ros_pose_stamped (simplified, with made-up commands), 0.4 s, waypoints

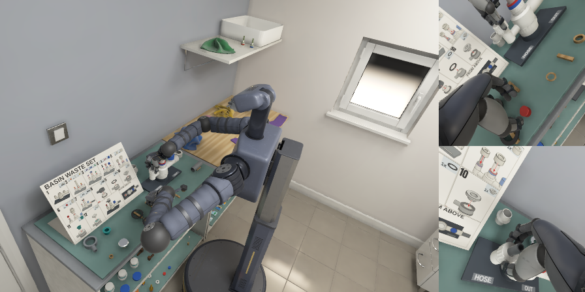R 533 25 138, 0 0 -100, 94 -33 0, 32, tips 15 23 124, 24 71 125, 6 70 125, -10 42 56, -22 42 51. L 397 188 73, 0 0 -100, -87 50 0, 39, tips 15 -20 124, 24 -74 125, 6 -74 126, -10 -40 66, -21 -39 59. Base. Camera -96 983 1131, 23 -79 -57, -92 -37 14
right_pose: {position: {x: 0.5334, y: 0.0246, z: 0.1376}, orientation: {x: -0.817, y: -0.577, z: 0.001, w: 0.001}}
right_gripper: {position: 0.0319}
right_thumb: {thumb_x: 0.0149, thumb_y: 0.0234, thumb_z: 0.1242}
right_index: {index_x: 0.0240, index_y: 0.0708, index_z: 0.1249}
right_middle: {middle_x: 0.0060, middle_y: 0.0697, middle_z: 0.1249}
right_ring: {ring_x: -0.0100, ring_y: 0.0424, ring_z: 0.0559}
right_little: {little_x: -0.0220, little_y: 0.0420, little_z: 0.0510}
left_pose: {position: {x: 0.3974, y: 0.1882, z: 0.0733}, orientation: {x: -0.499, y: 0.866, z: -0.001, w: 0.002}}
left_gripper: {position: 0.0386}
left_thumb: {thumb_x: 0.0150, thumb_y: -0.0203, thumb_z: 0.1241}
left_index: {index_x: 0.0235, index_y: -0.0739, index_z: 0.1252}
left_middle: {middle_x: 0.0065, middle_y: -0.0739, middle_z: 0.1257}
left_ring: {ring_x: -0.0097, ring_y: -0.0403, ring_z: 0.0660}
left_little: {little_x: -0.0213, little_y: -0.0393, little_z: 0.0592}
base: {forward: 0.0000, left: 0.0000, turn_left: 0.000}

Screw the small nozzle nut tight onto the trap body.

right_pose: {position: {x: 0.5335, y: 0.0263, z: 0.1378}, orientation: {x: -0.753, y: -0.658, z: 0.003, w: 0.000}}
right_gripper: {position: 0.0371}
right_thumb: {thumb_x: 0.0145, thumb_y: 0.0198, thumb_z: 0.1243}
right_index: {index_x: 0.0238, index_y: 0.0737, index_z: 0.1254}
right_middle: {middle_x: 0.0060, middle_y: 0.0726, middle_z: 0.1253}
right_ring: {ring_x: -0.0105, ring_y: 0.0419, ring_z: 0.0565}
right_little: {little_x: -0.0216, little_y: 0.0420, little_z: 0.0509}
left_pose: {position: {x: 0.3973, y: 0.1888, z: 0.0733}, orientation: {x: -0.499, y: 0.866, z: -0.001, w: 0.002}}
left_gripper: {position: 0.0390}
left_thumb: {thumb_x: 0.0151, thumb_y: -0.0203, thumb_z: 0.1239}
left_index: {index_x: 0.0242, index_y: -0.0734, index_z: 0.1249}
left_middle: {middle_x: 0.0065, middle_y: -0.0740, middle_z: 0.1257}
left_ring: {ring_x: -0.0098, ring_y: -0.0404, ring_z: 0.0660}
left_little: {little_x: -0.0211, little_y: -0.0393, little_z: 0.0593}
